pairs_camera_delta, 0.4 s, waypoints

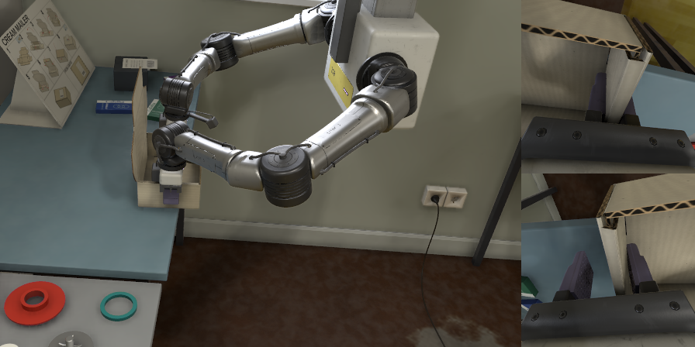R -239 -85 1722, -10 75 66, 6 66 -75, 44. L -225 60 1523, -10 82 57, 6 57 -82, 9. Base. Camera 965, 10 -82 -57

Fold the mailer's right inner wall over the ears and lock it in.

R: position x=+1 y=+9 z=+11 rotation rx=+0.7 ry=+0.0 rz=+0.1 grip=-1 | L: position x=+1 y=+1 z=-1 rotation rx=-0.4 ry=+0.0 rz=-0.6 grip=-1 | base forward=+0 left=+0 turn_left=+0.0
